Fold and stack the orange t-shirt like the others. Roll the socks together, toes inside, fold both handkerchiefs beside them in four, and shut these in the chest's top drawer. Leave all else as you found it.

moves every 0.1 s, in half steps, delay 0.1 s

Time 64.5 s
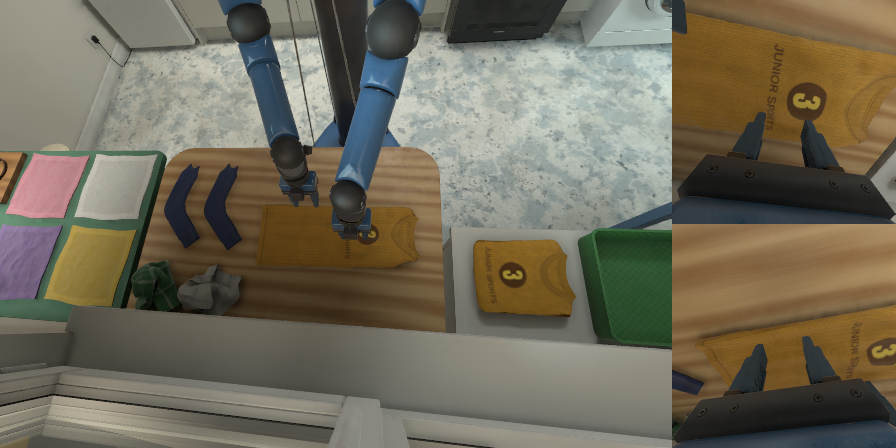C570 R456707339499599486600500492050e436625421 L491705312499600493600500492051e517606381

Re499506503 L500498500e503510505
Re498514505 Le503520510
Re498518505 Le505528513
R500498500e498522505 Le506532515
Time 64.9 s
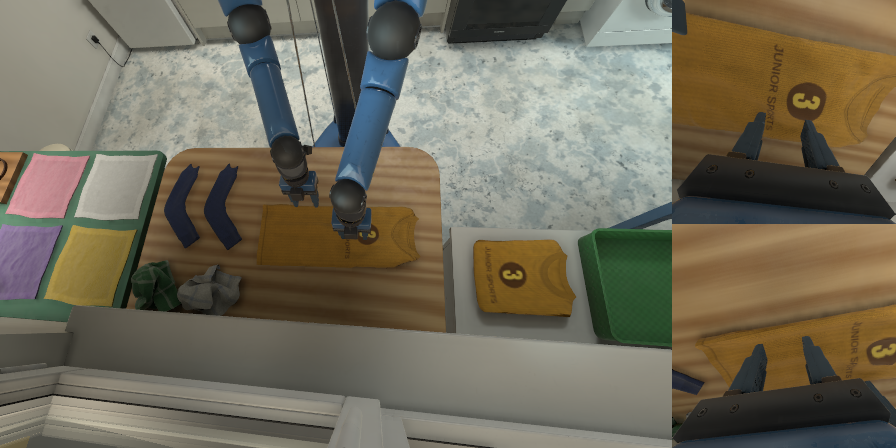C570 R456707339499599486600500492050e436626421 L491705312499600493600500492051e517609382

Re499526507 Le506536515
Re497530508 Le506540515
Re497532508 Le506542515
Re499536507 Le506544515
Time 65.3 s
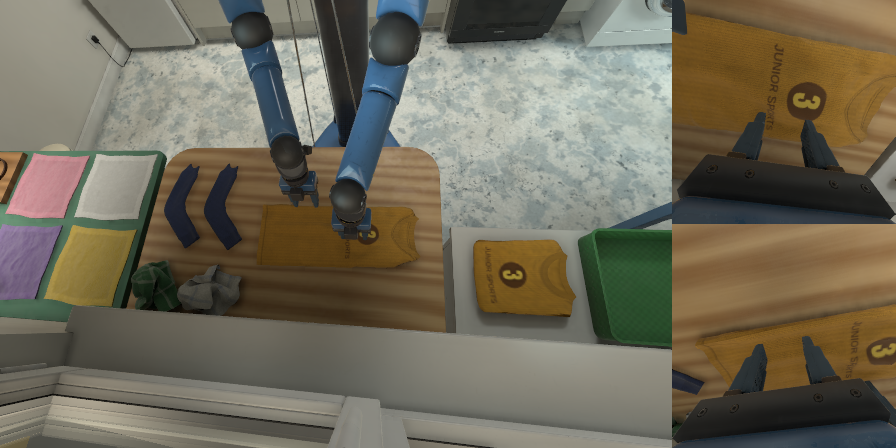C570 R456707339499599486600500492050e436631423 L491705312499600493600500492051e519617385

R500498500e498538505 L500498500e505546513
Re498540505 Le504548512
Re499542503 Le503548510
Re499542503 Le502548508
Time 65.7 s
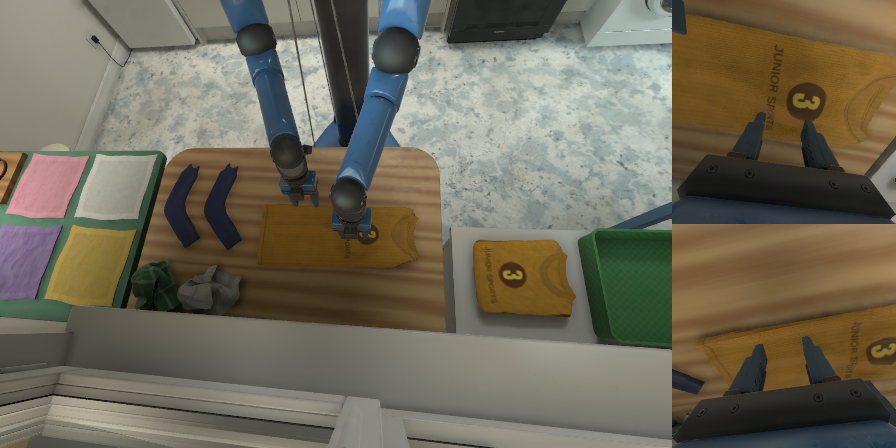C570 R456707339499599486600500492050e435640424 L491705312499600493600500492051e520627388

Re499542503 Le503546505
Re500542500 Le502544504
Re500540500 Le502544504
Re501540497 Le501542502
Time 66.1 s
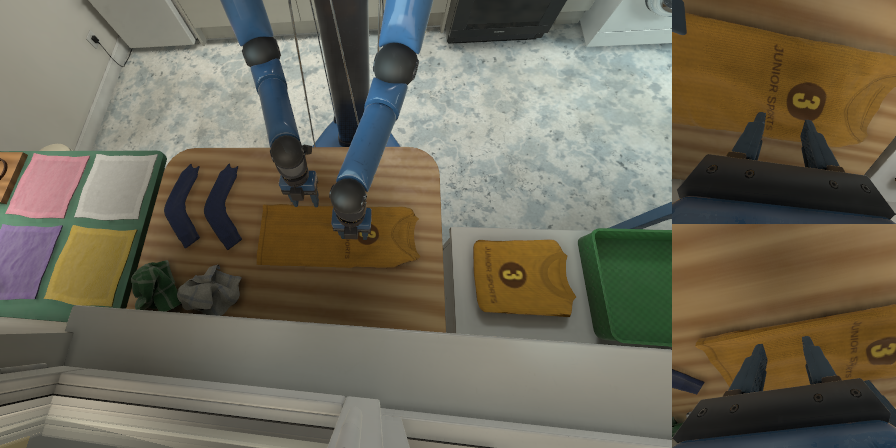C570 R456707339499599486600500492050e435649425 L491705312499600493600500492051e521637390

Re501540497 Le500540500
Re500540496 Le500540500
Re502540495 Le499540498
R500500500e502540495 Le499540498
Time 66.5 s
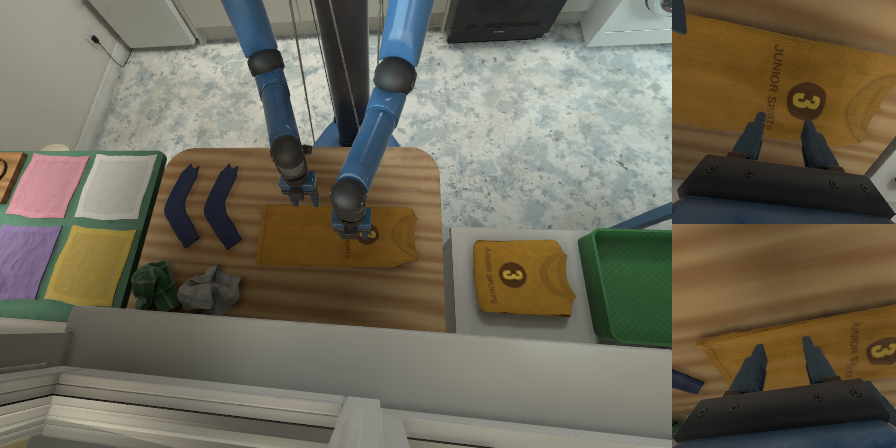C570 R456707339499599486600500492050e435658424 L491705312499600493600500492051e521646391

Re503540492 Le498538496
Re503538492 L500500500e498538496
Re503534492 Le497532495
Re501528493 Le497526495
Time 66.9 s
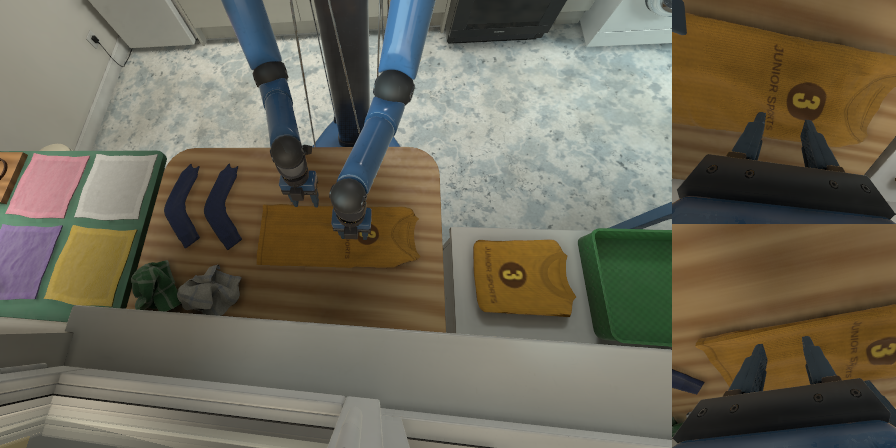C570 R456707339499599486600500492050e436667423 L491705312499600493600500492051e521655390

R500502500e502522495 Le498520496
Re502516495 Le498516496
hold
Re501510497 L500502500e499508498
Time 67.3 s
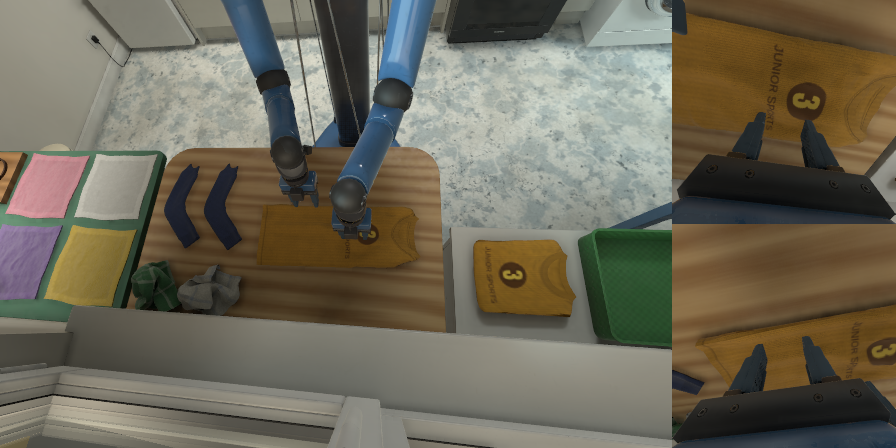C570 R456707339499599486600500492050e436672422 L491705312499600493600500492051e520660390

hold
hold
hold
hold
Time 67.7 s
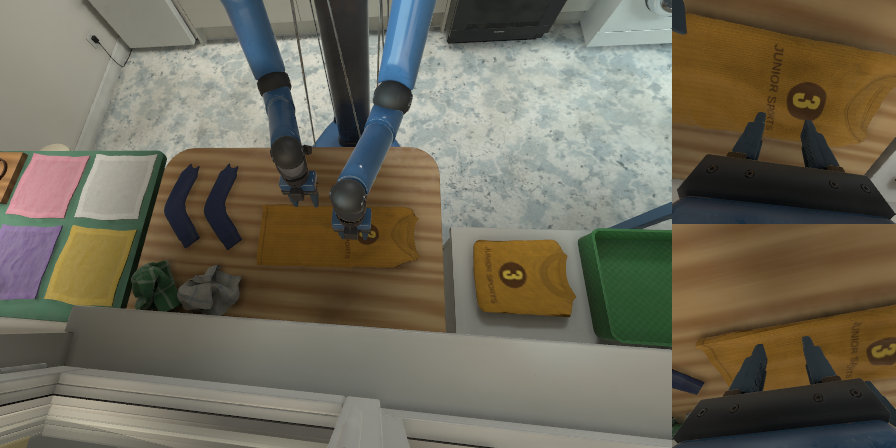C570 R456707339499599486600500492050e436673421 L491705312499600493600500492051e520661389

L496502497
L490504494502500499500
R501502502 L482508487
R501504502 L473512478503500501500
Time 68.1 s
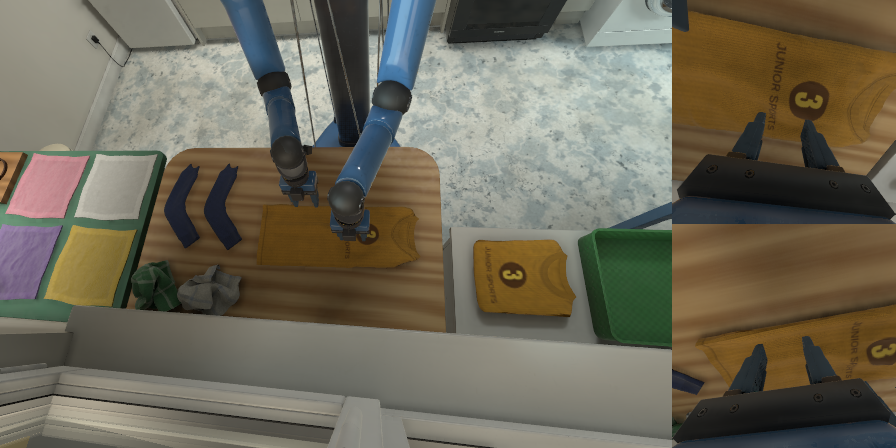C570 R456707339499599486600500492050e436673421 L490706311500600494600500492051e520660388

R503506501502500499500 L465514471504500500500
R503506501 L461516468504500500500
R503504501503500501500 L460518466504500500500
R504504503 L458518467504500500500
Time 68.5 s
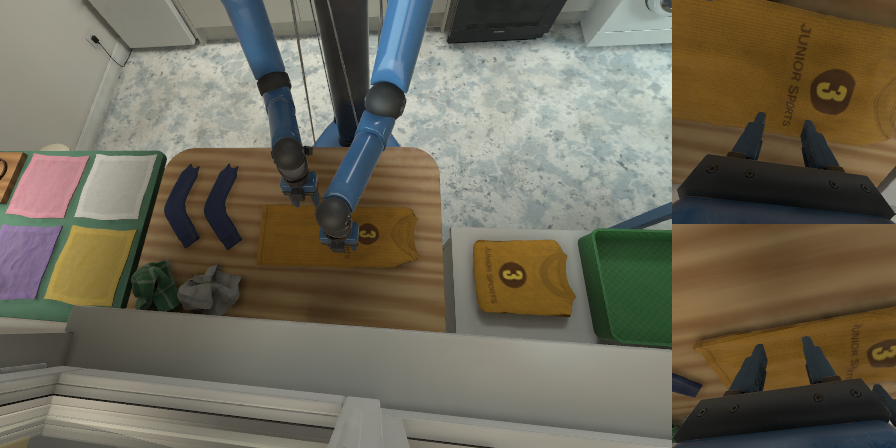C570 R456708339499599487600500492050e436673421 L482709305500600497600500492051e515654381

R504504503 L462518470504500500500
R503506501 L469518475
R504506500 L482522487
R504504500 L494528496500500500500
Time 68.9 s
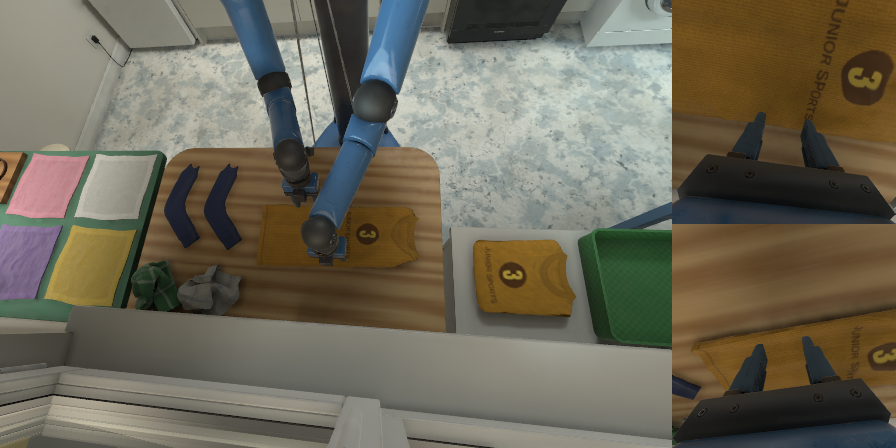C570 R457710339499599488600500492050e437673421 L474713299500600500600500492051e508642371

R504504500 L500526500
L501520502
R500502500 L500516500
L500516500
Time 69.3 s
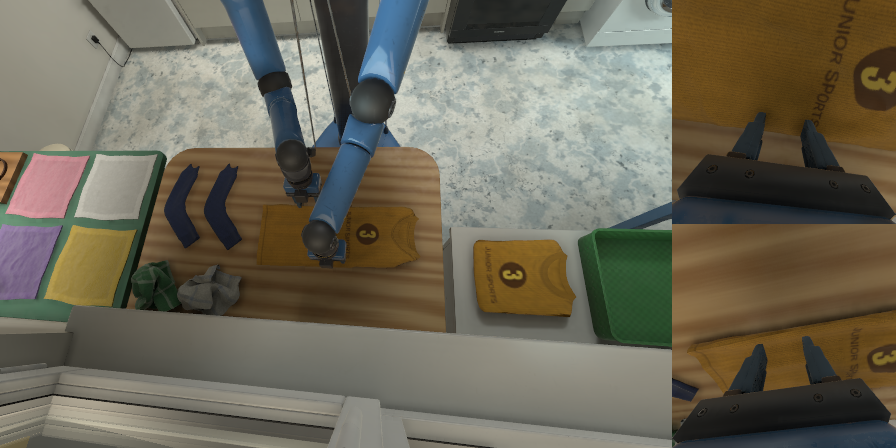C570 R458710339499599488600500492050e437673421 L474719299500600500600500492051e507638368

R500502500 L501512502
L500510500
R500500500 L500508500500500500497
hold
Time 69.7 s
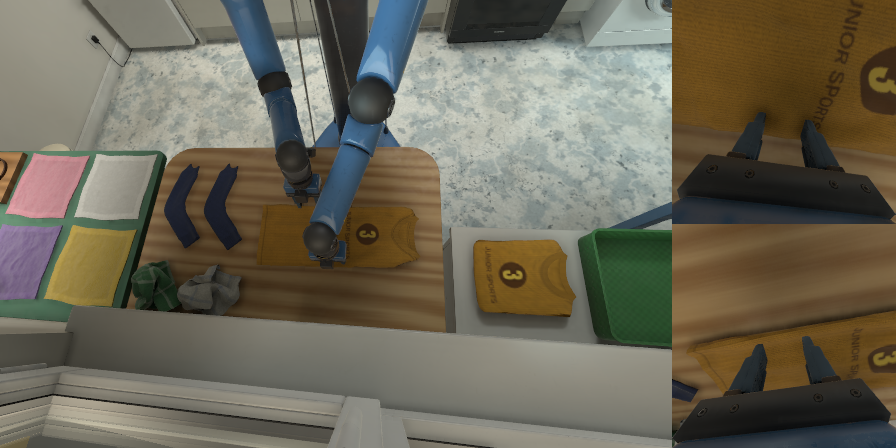C570 R458711339499599488600500492050e437673421 L474721298500600500600500492051e506635367

L501506502
L501506502500500500496
hold
L501506502500500500503
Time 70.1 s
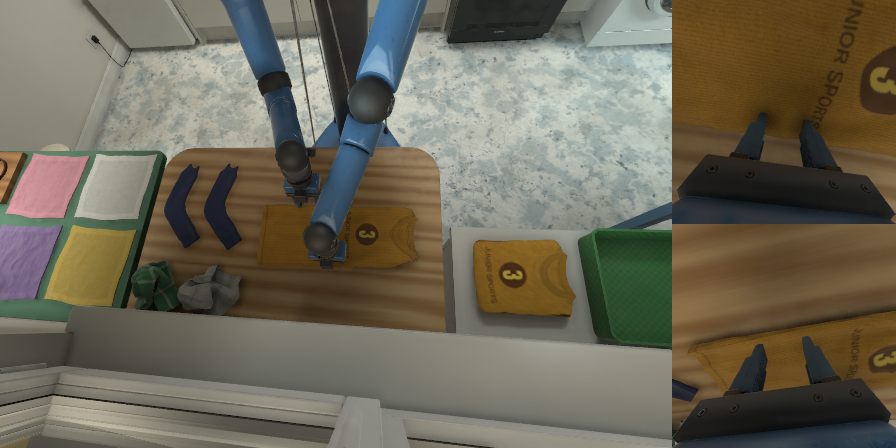C570 R457711339499599487600500492050e437673421 L474721298500600500600500492047e506634366

hold
hold
L501506502500500500495
hold
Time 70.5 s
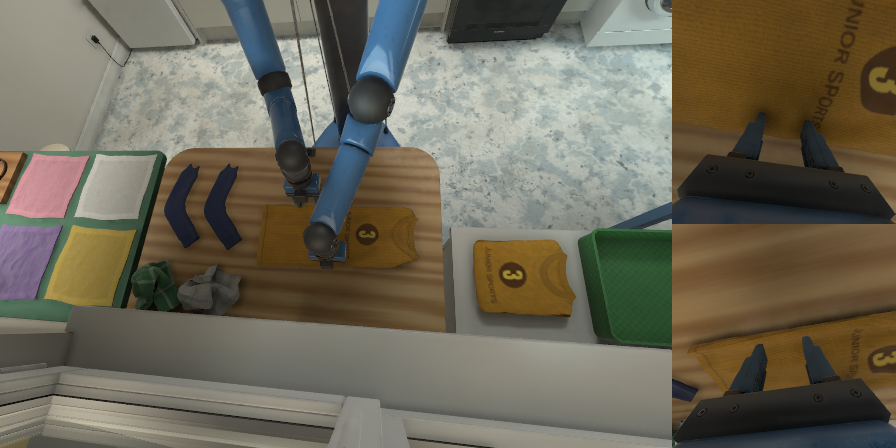C570 R457711339499599487600500492050e437673421 L474721298500600500600500492050e506635366

hold
hold
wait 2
L501506502500500500494
hold
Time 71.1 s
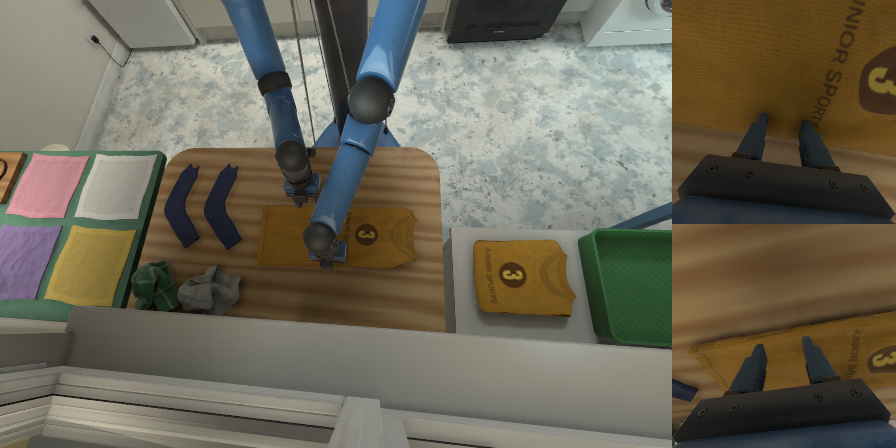C570 R457711339499599487600500492050e437673421 L474721298500600500600500492044e506635366

L501504502500500500497
hold
L501506502502500499496
hold
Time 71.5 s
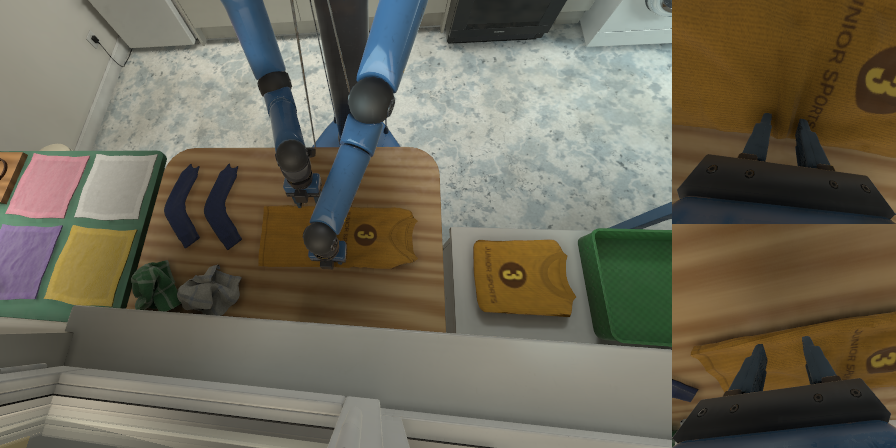C570 R457711339499599487600500492050e437673421 L474721298500600500600500492036e506635366

L502504504500500500497
hold
hold
hold
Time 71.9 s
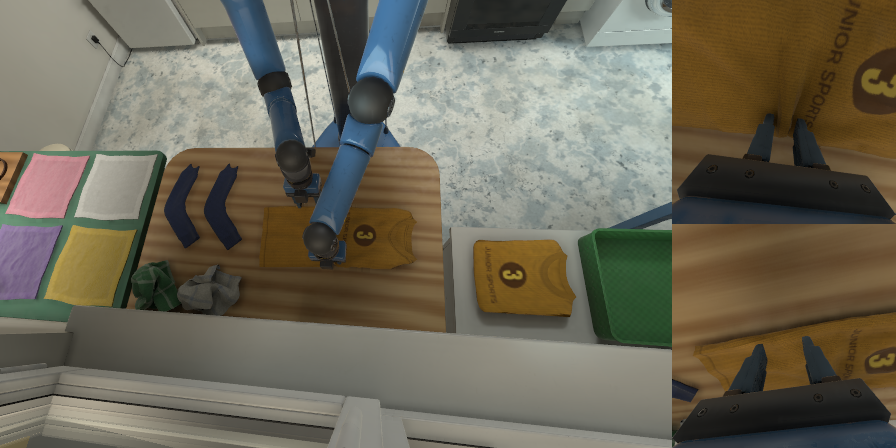C570 R457711339499599488600500492050e437673421 L474721298500600500600500492029e506635366

L501504502500500500496
hold
hold
hold
L501504502500500500493
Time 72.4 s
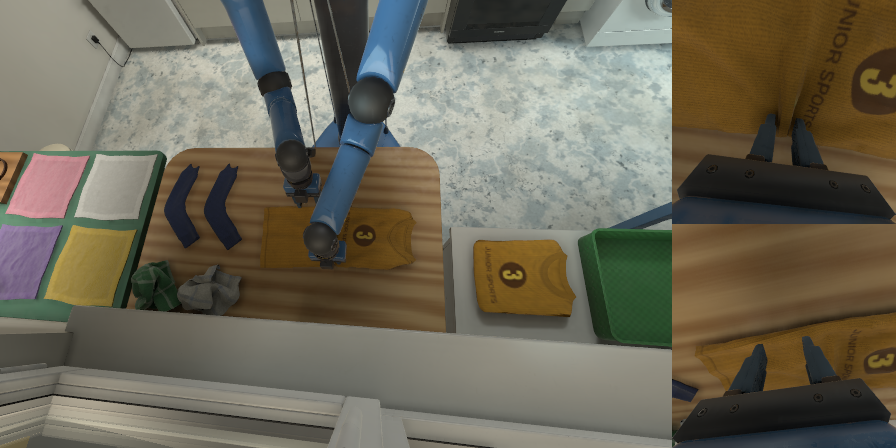C570 R457711339499599487600500492050e437673421 L474721298500600500600500492026e506635366

hold
hold
hold
L501504502502500499494
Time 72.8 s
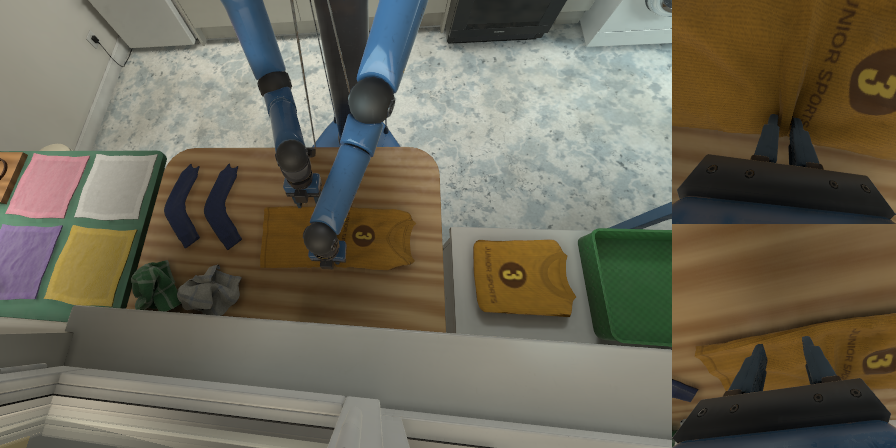C570 R457711339499599487600500492050e437673421 L474721298500600500600500492019e506635366

hold
L501504502500500500497
hold
L502504504500500500497
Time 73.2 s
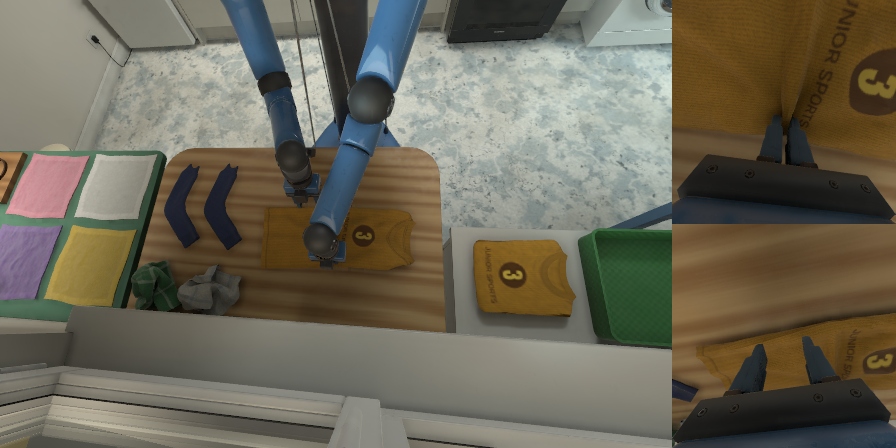C570 R457711339499599487600500492050e437673421 L474721298500600500600500492012e506634366

hold
L501504502
hold
hold
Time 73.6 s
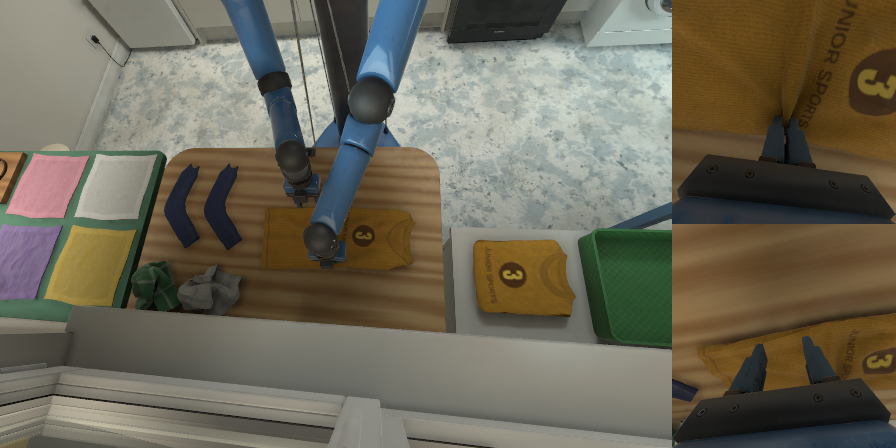C570 R457711339499599487600500492050e437673421 L474721298500600500600500492009e506635366

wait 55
R504500500 L501504502501500502500
R508502498 L501504502500500504500
R514502497502500499500 L501502502500500509500
R523502497 L501502502500500513500
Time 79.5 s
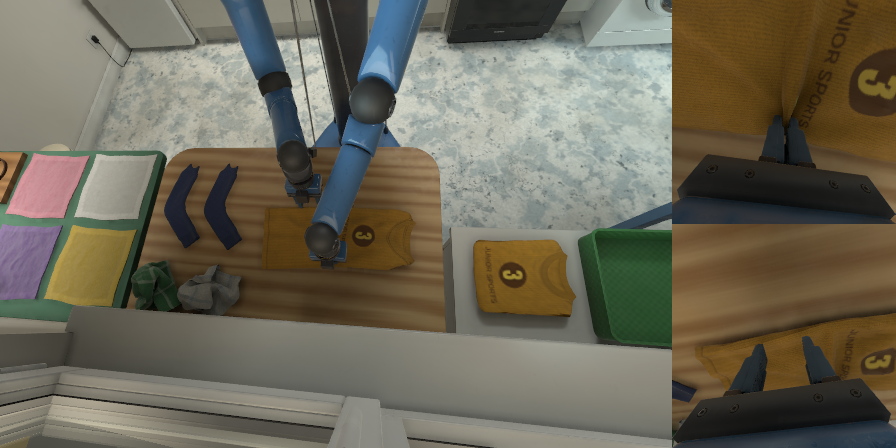C570 R459711339499599488600500492050e437673421 L474721298498600500600503492009e507636367

R530504498503500501500 L501500502500500518500
R535504498 L501498502500500522500
R538502496 L501498502501500524500
R538504496502500499500 L503496501501500524500
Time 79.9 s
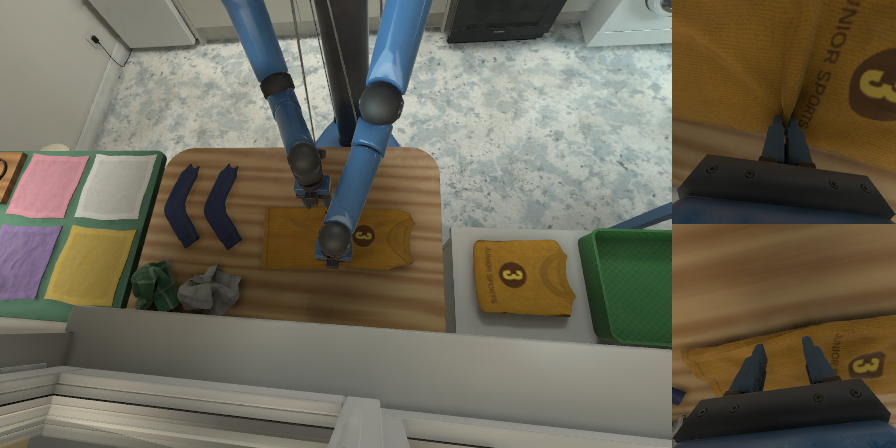C570 R466712338499599489600500492050e439672418 L474721299483599501598517492009e512642370

R537504497 L500496500501500524500
R536504495502500499500 L500496500501500524500
R532504497 L500496500499500521500
R526502498502500499500 L500496500499500516500
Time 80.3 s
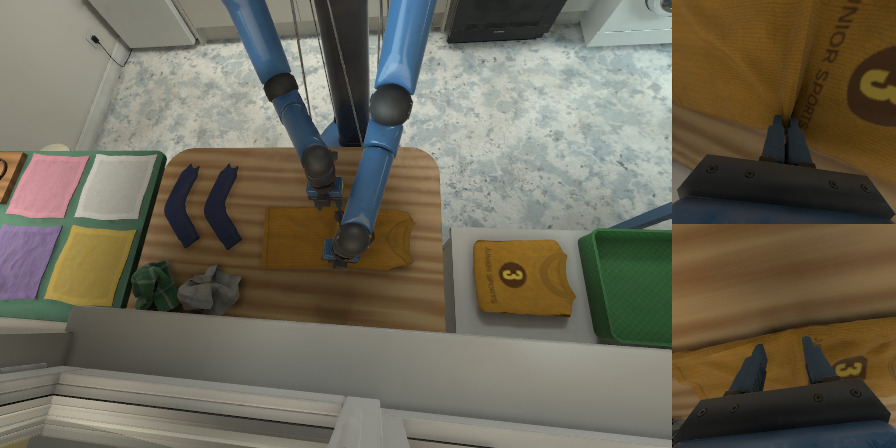C570 R474713337499600491600500492050e442671415 L474720298466594502594534492008e517647372

R517500498 L500496500501500511500
R511500499 L501498502501500506500
hold
hold
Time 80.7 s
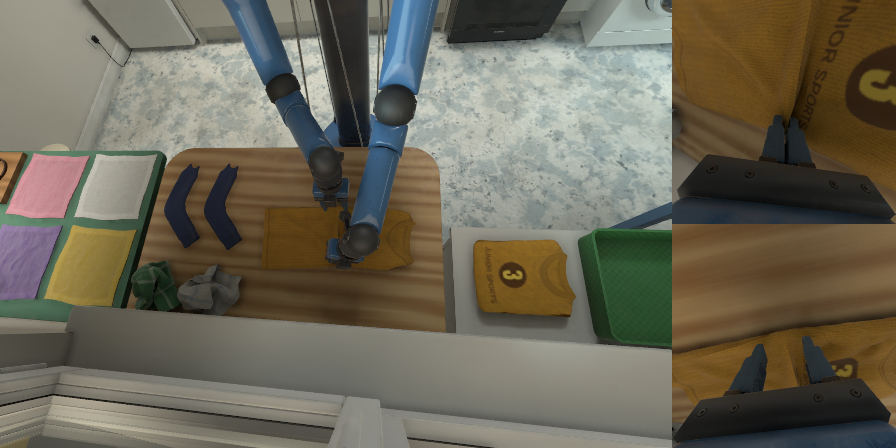C570 R477713337499600491600500492050e444670413 L474719299460592502591540493008e520648372

hold
R500502500
R500506500
R500512500
R501516502503500501500
R501522502
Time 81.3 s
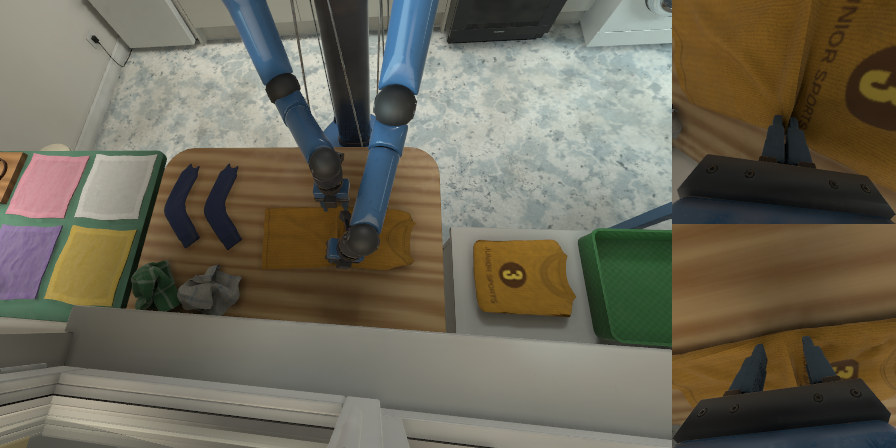C570 R477715337499600491600500492050e444670413 L474719299460592502591540493008e520648373

R500524500502500499500
R500520500
R500514500
R501510502500500500497
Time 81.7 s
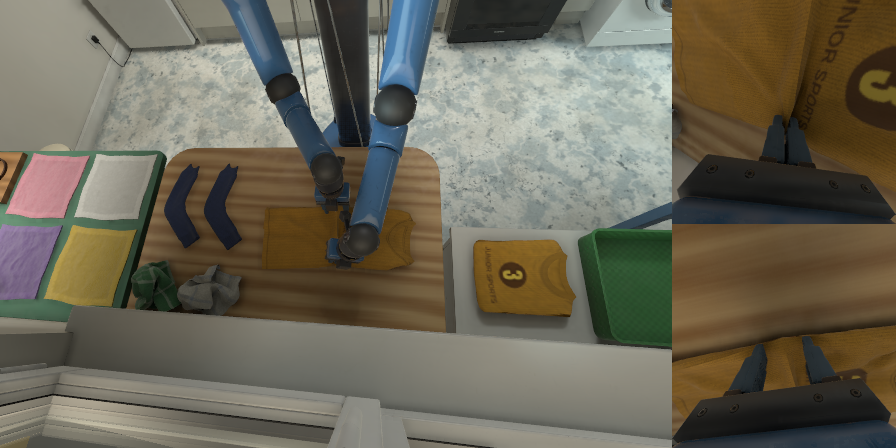C570 R477719337499600493600500492050e444670413 L474719299460592502591540493008e520648373

R501510502500500500509
R500508500
R500506500
hold
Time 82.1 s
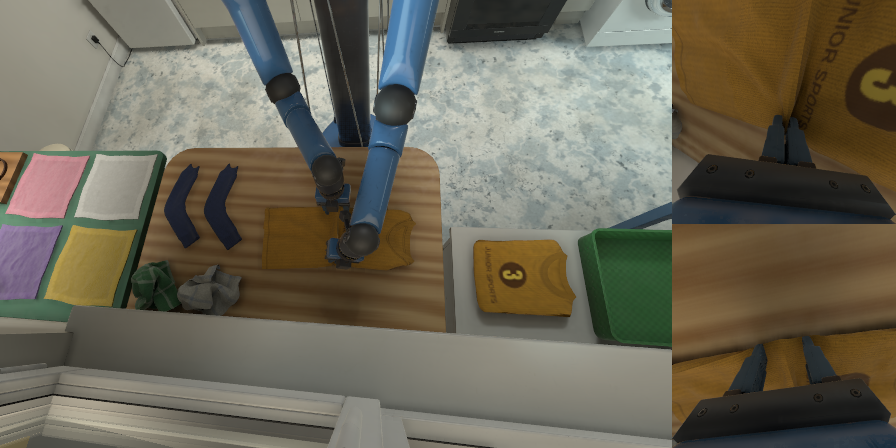C570 R477721337499600493600500492050e444670413 L474719299460592502591540493008e520648373

hold
hold
hold
R500506500500500500492
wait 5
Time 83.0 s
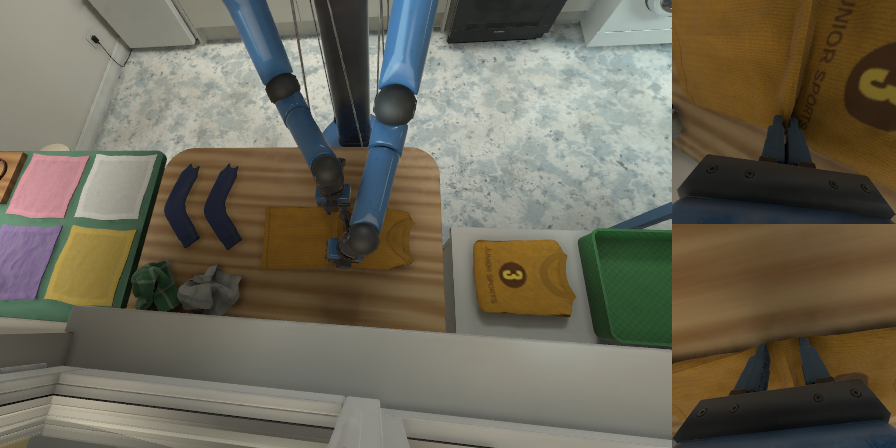C570 R477721337499600492600500492042e444670413 L474719299460592502591540493008e520648373

R498506501502500499492
hold
R499504503500500500497
hold
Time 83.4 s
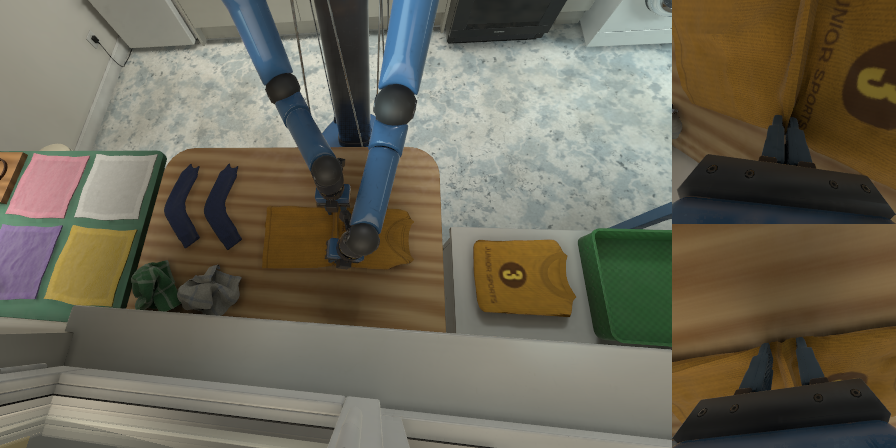C570 R477721337500600493600500492031e444670413 L474719299460592502591540493008e520648373

R501506502501500502494
hold
R498504501500500500497
hold
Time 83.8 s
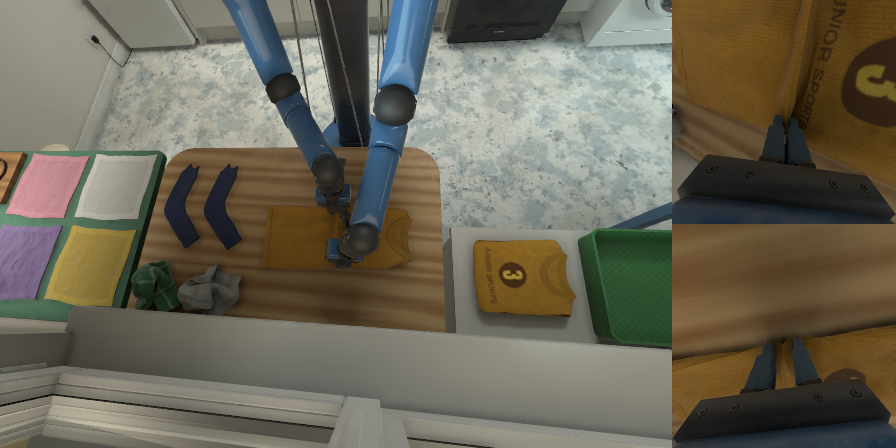C570 R478721337499600493600500492023e444670413 L474719299460592502591540493008e520648373

R498506501502500499493
hold
R501504502
hold
R498504501500500500493
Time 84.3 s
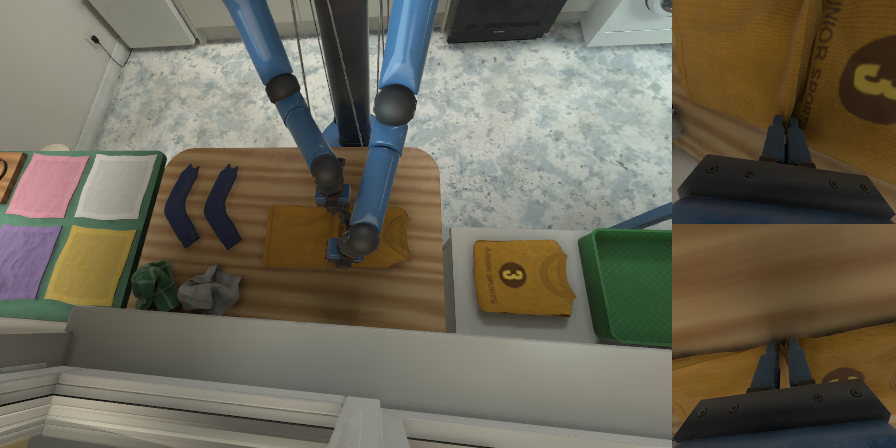C570 R477721337500600493600500492016e444670413 L474719299460592502591540493008e520648373

hold
R499504503500500500497
hold
hold
